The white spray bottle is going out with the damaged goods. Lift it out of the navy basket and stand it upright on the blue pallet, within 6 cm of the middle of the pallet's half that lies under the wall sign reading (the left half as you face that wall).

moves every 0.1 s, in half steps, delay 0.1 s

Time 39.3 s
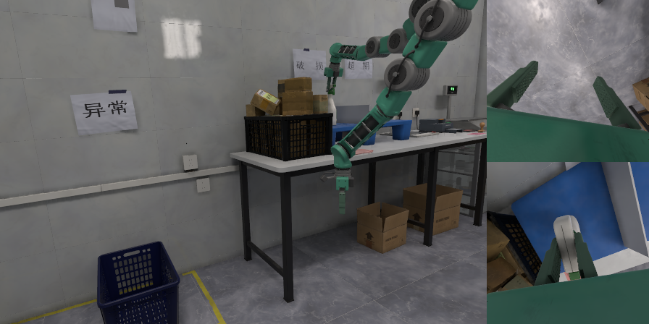C511 R645481743491594533597500526024e675434632 L602614544500600500533500594104e633482488

R500502502500500500540
R500500500500500500540
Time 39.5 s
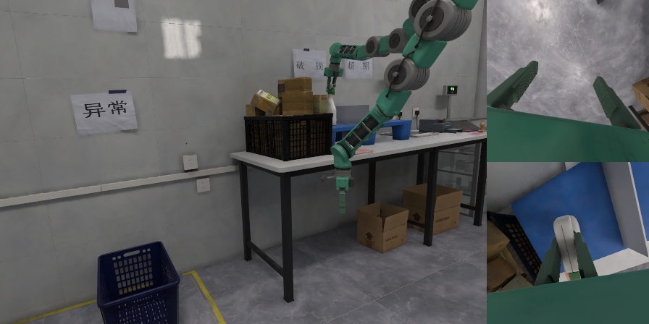C511 R645481743491594533597500526026e674434632 L602614545500600500533500594104e633482488

R500498500500500500540
R500496500502500500540
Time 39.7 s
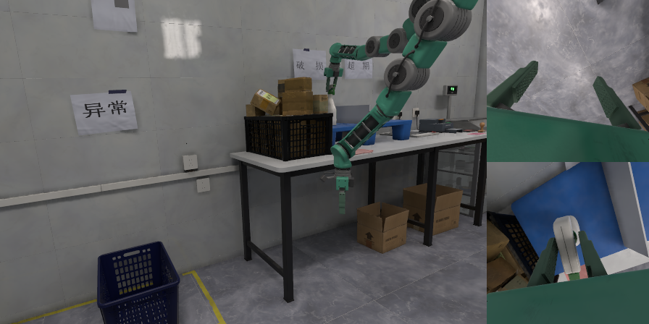C511 R645481743491594533597500526042e674434632 L602614544500600500533500594104e633482488

R500492498502500500540
R501484494500500500540
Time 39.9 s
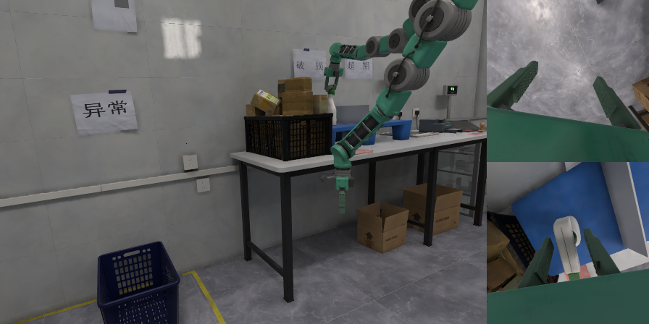C511 R645480743491594533597500526059e675434632 L602614545500600500533500594104e633482488

R504468483500500500540
R509452469
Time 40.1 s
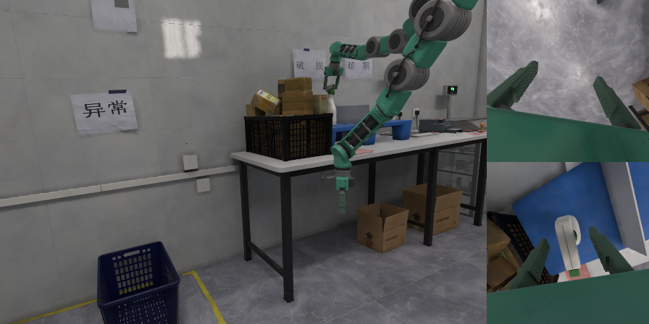C511 R645477742491594533597500526082e675435631 L602614545500600500533500594104e633482488

R514444447e510532471
R520448426498500500500
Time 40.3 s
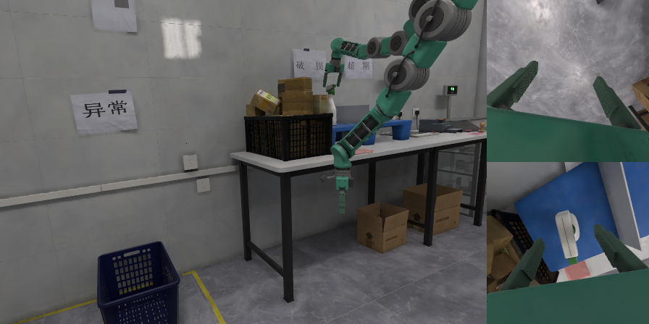C511 R646473739491594534597500526095e675436630 L602614545500600500533500594104e633482488

R525460406
R529480395
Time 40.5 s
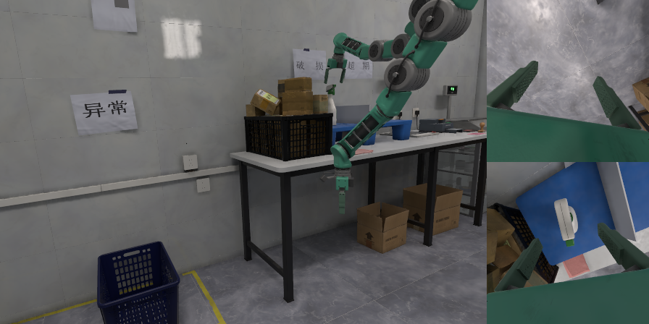C511 R649466729491594534597500526104e677443622 L602614545500600500533500594104e633482488

R530494390
R530498388
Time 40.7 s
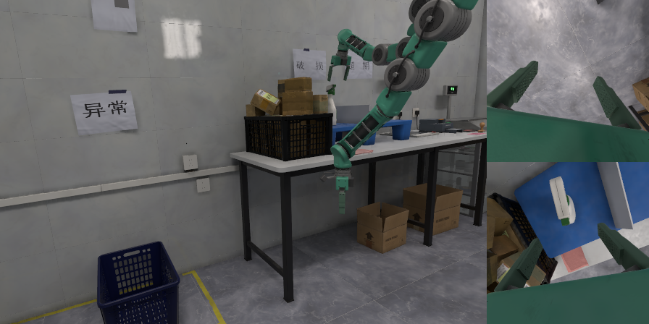C511 R651466720491594534597500526104e678446619 L602614545500600500533500594104e633482488

R530498388
R528500393
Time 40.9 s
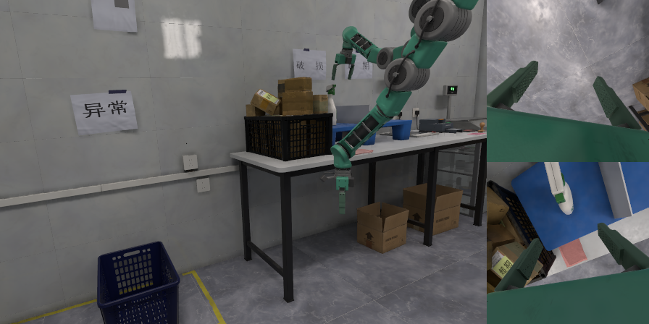C511 R654465709491594534597500526104e680452610 L602614544500600500533500594104e633482488

R525500406
R520500426
